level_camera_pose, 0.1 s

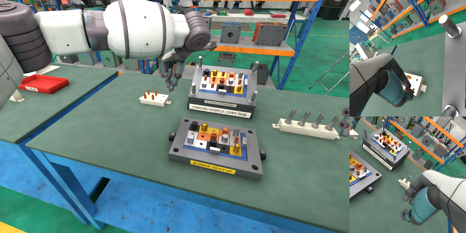R 416 254 256, 0 100 0, 11 0 99, 23, tips 21 37 153, 33 79 155, 9 80 155. L -21 316 635, -16 98 -10, 56 0 -83, 0, tips 22 -44 153, 25 -71 154, 9 -54 81. Base. Camera 426, 0 61 79, 100 0 0
R604563314500600500511500599023t500500500i500500500m500500500 L495579409484598490556500417000t500500500i500500500m500500500 B500500500

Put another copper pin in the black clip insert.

R604564314500600500511500599023t499499500 L502578397484598489556500417000t501495499i501506498m500499498
